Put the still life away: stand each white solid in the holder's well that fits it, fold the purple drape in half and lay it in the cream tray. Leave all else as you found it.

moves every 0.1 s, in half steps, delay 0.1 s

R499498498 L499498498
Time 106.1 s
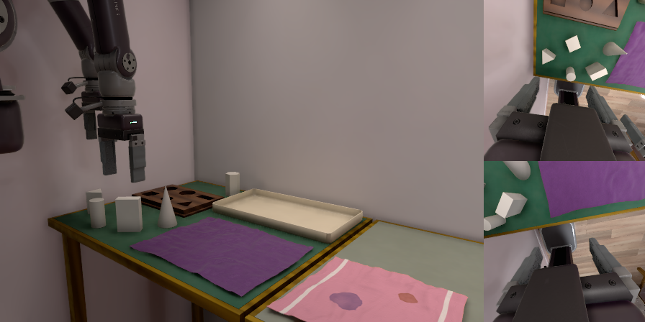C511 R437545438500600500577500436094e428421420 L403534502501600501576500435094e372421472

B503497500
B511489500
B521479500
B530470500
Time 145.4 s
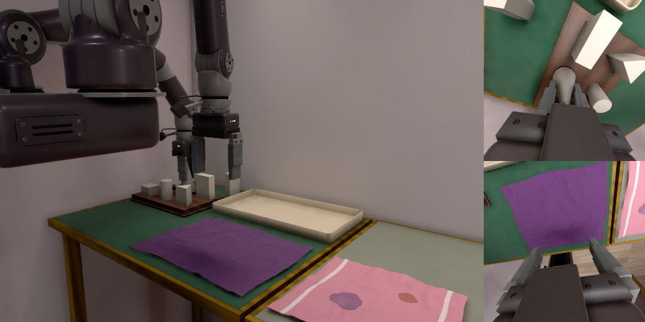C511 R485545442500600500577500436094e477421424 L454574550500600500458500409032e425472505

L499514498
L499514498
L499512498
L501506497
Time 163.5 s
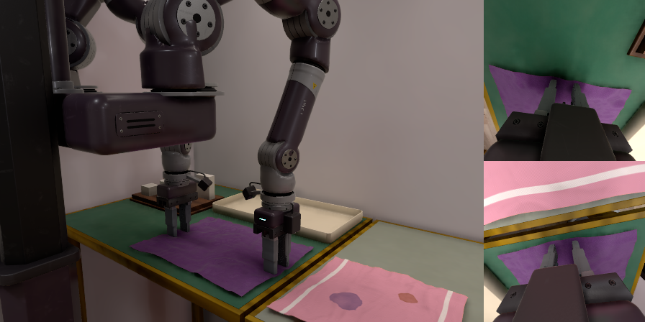C511 R517591423500600500434500425032e532466433 L459591472500600501566499575032e451464470

hold
R500498500 L500500500
hold
hold
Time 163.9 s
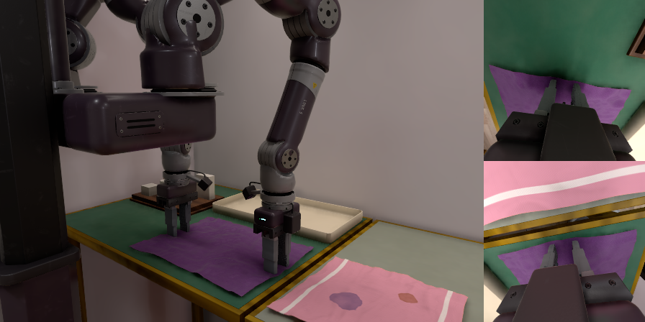C511 R517591423500600500434500425032e532466433 L460591472500600500566500575032e451464470

hold
hold
R498502501500500500490 L496502500500500500490
R498504501500500500468 L495504498500500500490
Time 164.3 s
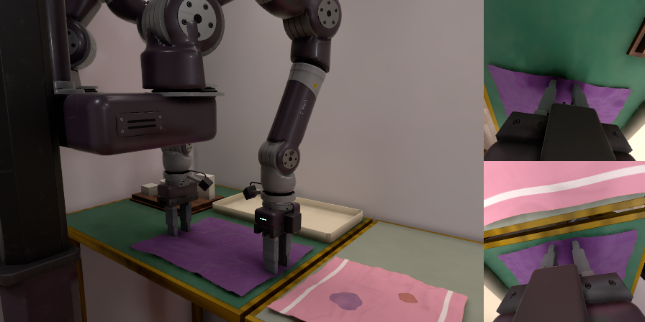C511 R517591423500600500434500425027e532466433 L460591472500600500566500575027e451464470

L495504498500500500490
R495504498 L495504498498500501490
L496504497498500501494
L497504499500500500494
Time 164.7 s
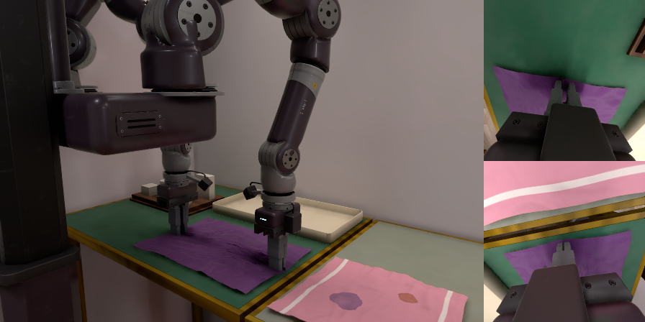C511 R517591424500600500434500425002e532466433 L459591472500600500566500575013e450464470

hold
hold
L498506501500500500495
hold
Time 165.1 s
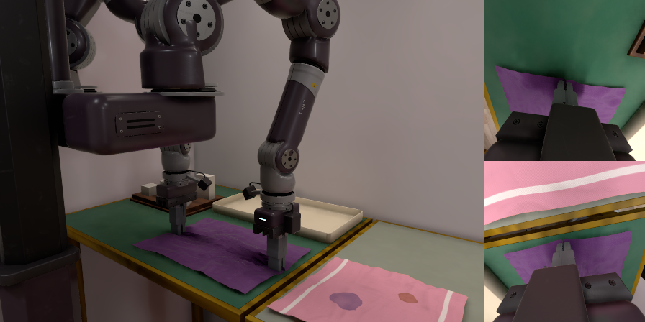C511 R517591423500600500434500425002e532466433 L459591472500600500566500575003e450464470

hold
R500498500 L500500500
hold
L500500500
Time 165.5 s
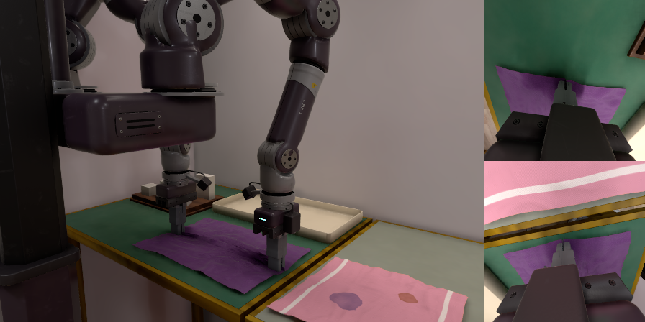C511 R517591423500600500434500425002e532466433 L459591472500600501566500575002e451464470

hold
R498500501 L500500500
hold
hold
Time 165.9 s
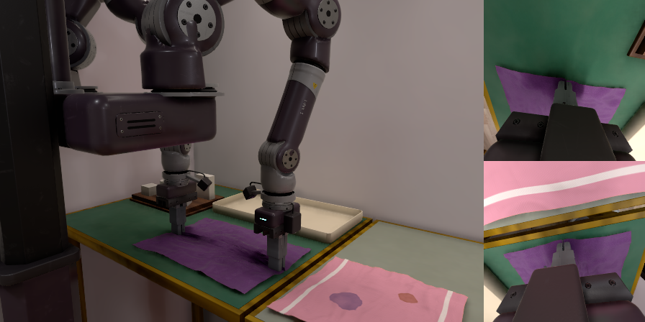C511 R517591423500600500434500425002e532466433 L459591472500600500566500575002e450464470

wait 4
L497500499
hold
hold
hold
Le513500502
Le523498506
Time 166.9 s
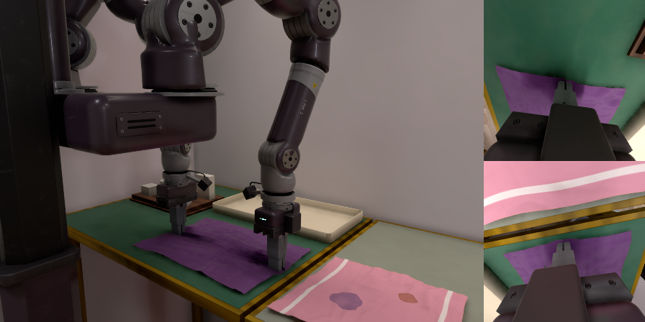C511 R517591424500600500434500425002e532466433 L459591472500600500566500575002e450464470

L498500501e504500500
Le505500502
Le503500501
Le503500501
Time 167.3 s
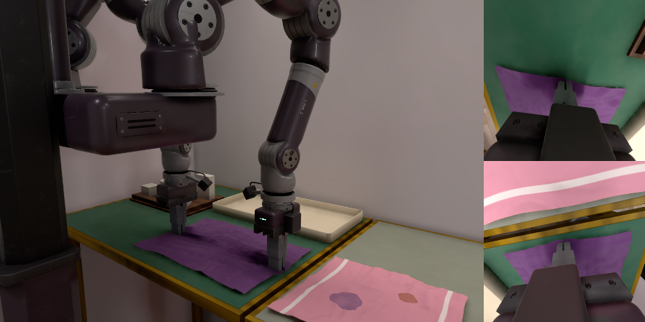C511 R517591424500600500434500425002e532466433 L459591472500600500566500575002e450464470

R500494500 L498492501
R500478500 L498478501
R498458501 L498458501
R499432503 L500434504
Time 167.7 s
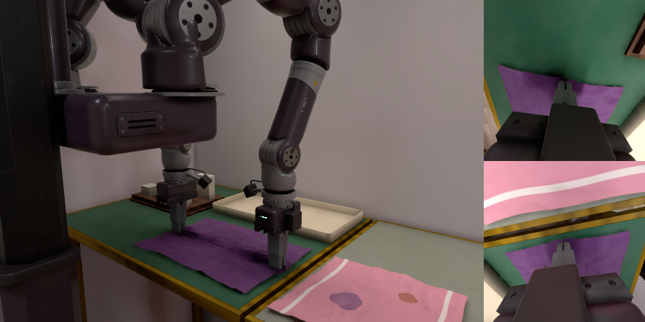C511 R517589424500600500434500425002e532464433 L459588472500600500566499575002e450462470

R505412509 L503414510
R512404518 L509404518
R519402528500498500500 L518402529499498503500
R530408539 L527410538
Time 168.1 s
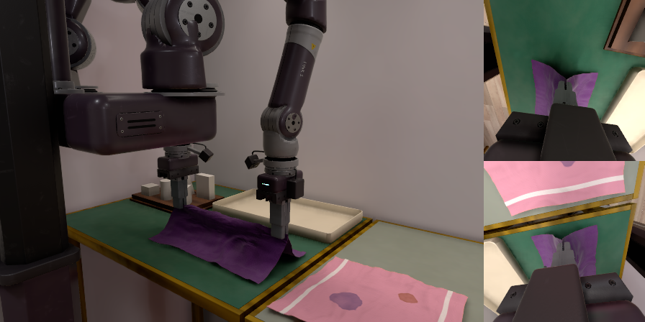C511 R519569427501600500434501425002e525440431 L461568475501600500566499575002e453439474

R535422545 L531424542
R529450537 L523452535e496460518
R520470530 L518474529e472484506
R517476527 L518478525501498502500
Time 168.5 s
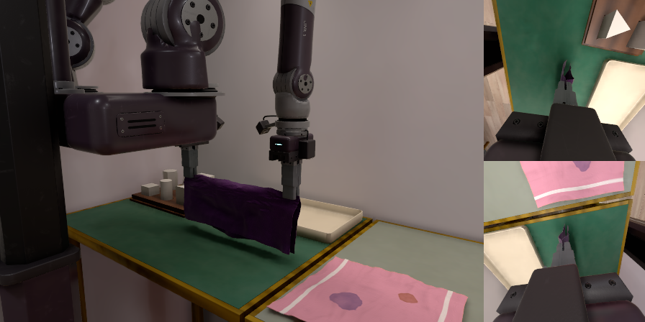C511 R526555434500600500435500424002e519429430 L467555483501600500565500576002e457429479

R519476526e522480529 L520478525e471494497
R522480529500498500500e529478534 L519482528e450502490
R521486532e511492517 L522484533e466506495
R524492533 L522488541
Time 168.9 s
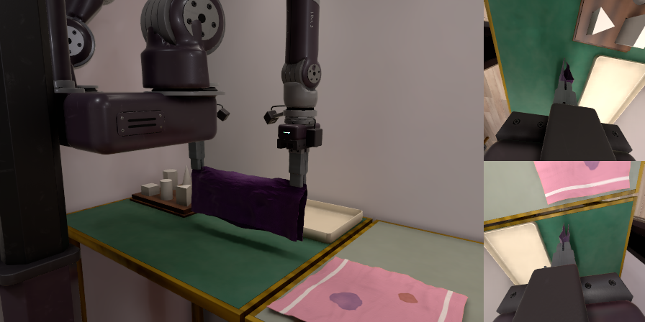C511 R531550441500600500435500424002e522424435 L472550489502600498565500576002e453426482

R526494536 L525494539
R530494539 L529496537
R540506549 L537506548500498500500
R551522566 L550522564
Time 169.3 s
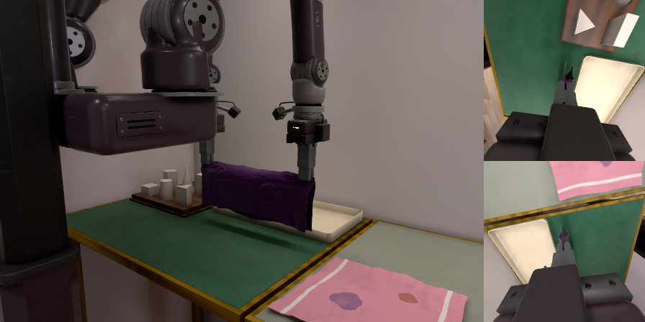C511 R538549450500600500436500424002e523426438 L478549498500600500564500576002e454429486

R556538572 L555540570
R554550568 L554552567
R547556559 L548556556
R541556551 L542558550
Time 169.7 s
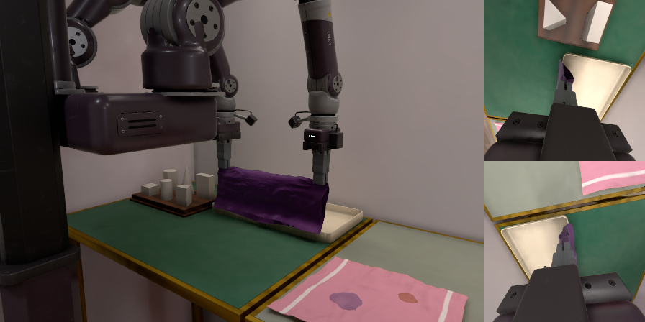C511 R550559465500600499436499424002e528440446 L490559512499600499564501577002e461443495

R534554543 L535554545
R532550539501498497500 L532552539
R529548537 L529548534
R525544534 L529546532
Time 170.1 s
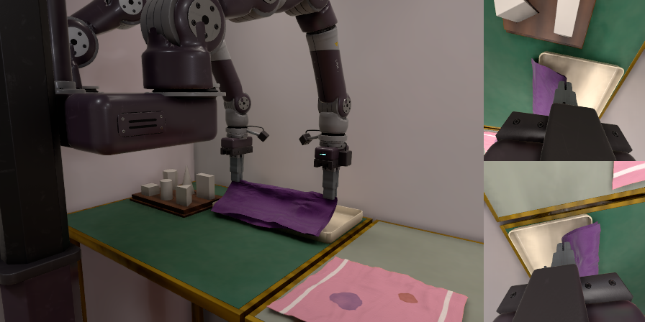C511 R558571474500600499436499423002e531455451 L498571522499600499564501577002e465458500

R523540531 L527540529
R521536527 L523536526
R520532525 L521532523
R518528525502500499500 L520530521
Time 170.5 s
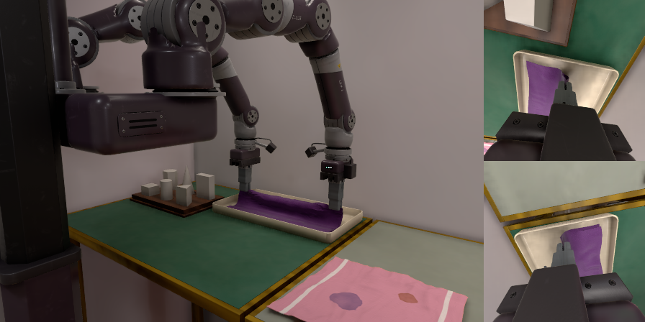C511 R563579481500600499436500423002e533467453 L504579529499600500564501577002e467470503

R515526524 L520528521
R514522522 L517524518
R511520517 L513520516
R509514513 L511514512
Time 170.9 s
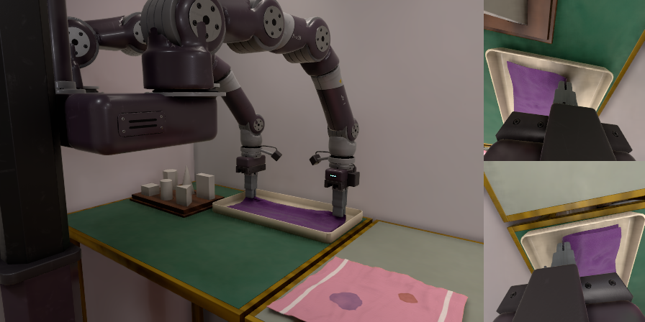C511 R566585486500600500436500423002e533475454 L508585533500600500564501577002e467479504

R504508507 L506508508
hold
hold
hold
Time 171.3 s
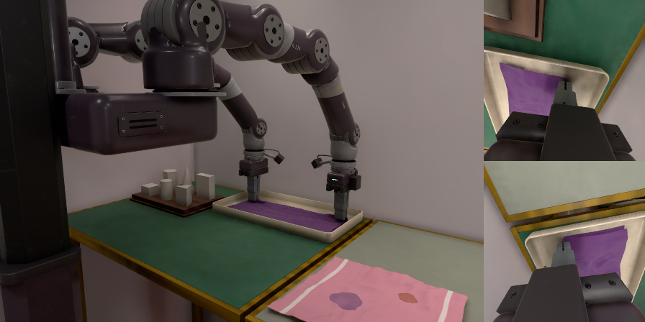C511 R568587488501600500436500423002e533480454 L510587535500600500564500577002e467484505

hold
hold
L496498497
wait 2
R498498501500500500524 L497498499500500500524
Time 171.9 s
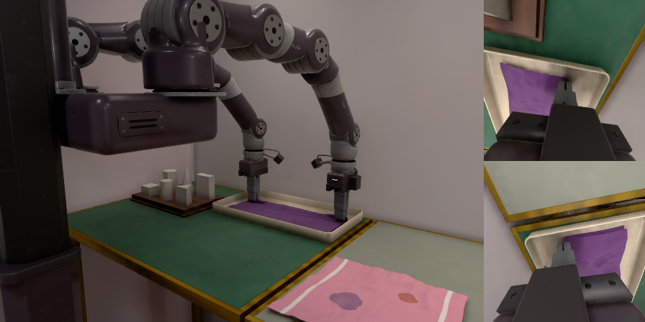C511 R568587488501600500436500423002e533480454 L510587535500600500564500577002e467483504

hold
hold
hold
hold
